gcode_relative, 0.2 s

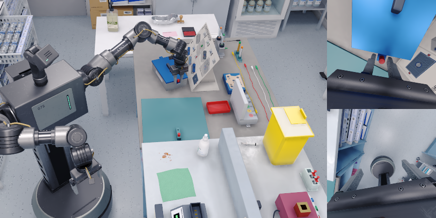R 555 -100 253, 0 0 -100, 0 -100 0, 110. L 198 809 88, 0 1 -100, 31 95 1, 32. Base. Camera 1319 -423 1532, -49 49 -72, 68 74 4

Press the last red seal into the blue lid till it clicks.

T2 G91 G1 X0.0 Y0.4 Z6.9
